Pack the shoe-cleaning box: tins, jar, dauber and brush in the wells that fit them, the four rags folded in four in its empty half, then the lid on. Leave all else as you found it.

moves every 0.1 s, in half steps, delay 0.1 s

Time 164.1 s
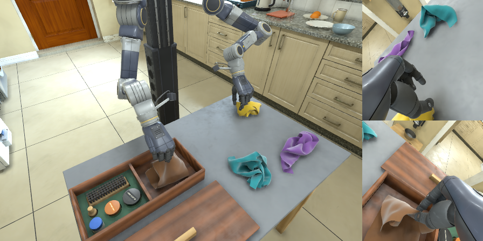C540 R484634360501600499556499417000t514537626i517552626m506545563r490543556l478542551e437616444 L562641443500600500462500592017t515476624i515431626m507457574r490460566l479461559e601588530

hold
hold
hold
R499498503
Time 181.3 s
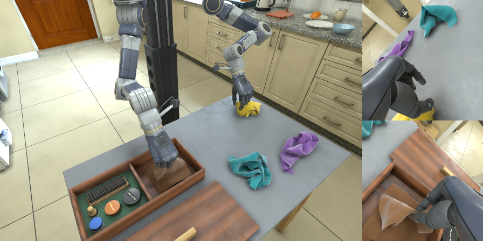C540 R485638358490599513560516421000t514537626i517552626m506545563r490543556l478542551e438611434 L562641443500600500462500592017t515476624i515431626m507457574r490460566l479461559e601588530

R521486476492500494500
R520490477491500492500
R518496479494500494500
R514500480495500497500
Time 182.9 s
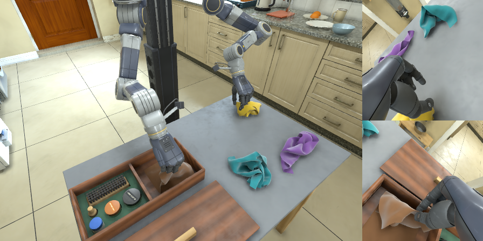C540 R489636352494599509560511421000t514537626i517552626m506545563r490543556l478542551e440609430 L562641443500600500462500592017t515476624i515431626m507457574r490460566l479461559e601588530

R482502523509500508500
R482504523509500508500
R482506523511500507500
R484506520511500507500e492494494
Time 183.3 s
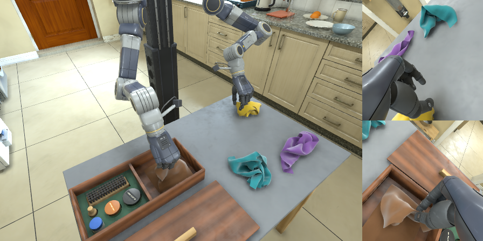C540 R484637358488598517559521422000t514537626i517552626m506545563r490543556l478542551e439609431 L562641443500600500462500592017t515476624i515431626m507457574r490460566l479461559e601588530

R485508518509500508500
R487510517508500506500
R489514516508500506500
R490514514506500506500
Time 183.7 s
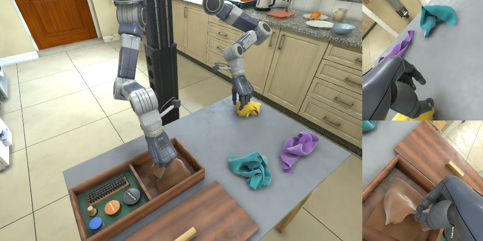C540 R482639361484596523558528424000t514537626i517552626m506545563r490543556l478542551e438609431 L562641442500600500462500592017t515476624i515431626m507457574r490460566l479461559e601588530

R490514514506500506500
R490512514506500504500
R492508509505500503500
hold
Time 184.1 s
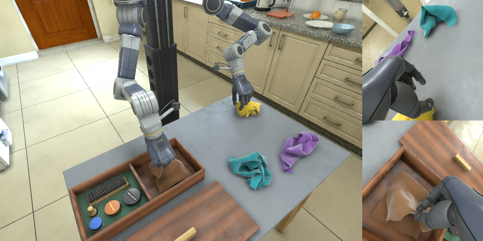C540 R479643364480594527557534425000t514537626i517552626m506545563r490543556l478542551e438609432 L562641443500600500462500592017t515476624i515431626m507457574r490460566l479461559e601588530

hold
hold
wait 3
R498504507
R495510510
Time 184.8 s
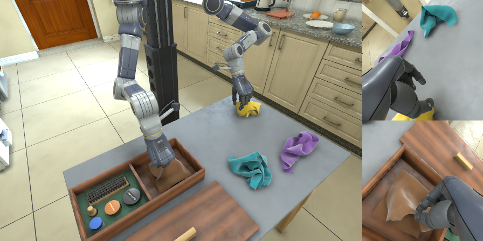C540 R479643364480594528557534425000t514537626i517552626m506545563r490543556l478542551e438610432 L562641443500600500462500592017t515476624i515431626m507457574r490460566l479461559e601588530

R492514513
R492514513
R493514511
R495514510
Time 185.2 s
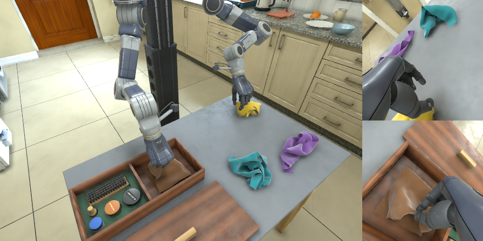C540 R478646366480594528557534425000t514537626i517552626m506545563r490543556l478542551e437612436 L562641443500600500462500592017t515476624i515431626m507457574r490460566l479461559e601588530

R494512508
R494512508
R495512510
R496512508
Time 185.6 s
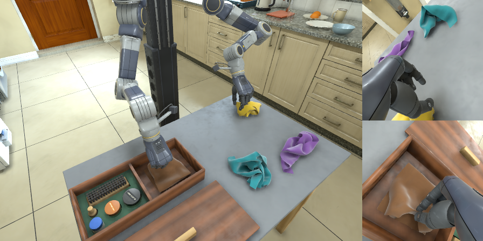C540 R477649368480594528557534425000t514537626i517552626m506545563r490543556l478542551e437613437 L562641443500600500462500592017t515476624i515431626m507457574r490460566l479461559e601588530

R496512506
R496512506
R497510505497500499500
R497508505494500496500
